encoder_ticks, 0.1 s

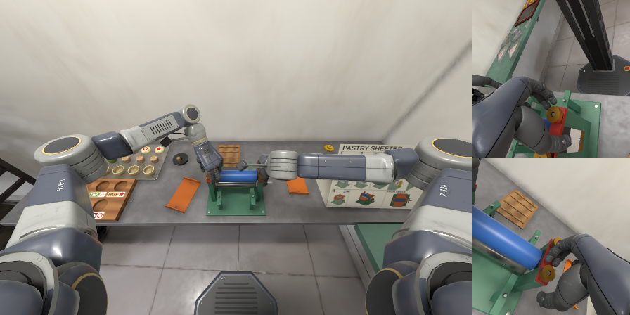R joints 37 89 -103 113 45 -74 87, 472 -103 1018, 0 -1 -100, 100 -1 0, 49, tips 12 10 124, 24 74 125, 7 75 125, -10 41 64, -22 40 57. L joints 26 84 -95 63 123 -93 -105, 473 104 1017, 0 0 -100, 77 63 0, 54, tips 20 -6 124, 24 -75 125, 7 -74 125, -10 -41 66, -22 -39 58. Torso joints 668. Base. Head 0 48. Camera 115 0 1527, 66 0 -75, 0 -100 0
2470,3055,871,3339,2561,1209,3044,49,12,10,124,24,74,125,7,75,125,-10,41,64,-22,40,57,2347,3008,972,2763,3443,995,852,54,20,-6,124,24,-75,125,7,-74,125,-10,-41,66,-22,-39,58,668,0,0,2048,2049,2595

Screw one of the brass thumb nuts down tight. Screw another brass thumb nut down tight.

2555,3085,852,3337,2629,1424,2774,41,14,18,124,23,74,125,7,74,126,-10,40,65,-21,40,58,2445,3000,975,2874,3438,1139,1060,42,15,-18,124,24,-75,125,7,-73,125,-10,-41,66,-21,-39,59,669,0,0,2048,2049,2595
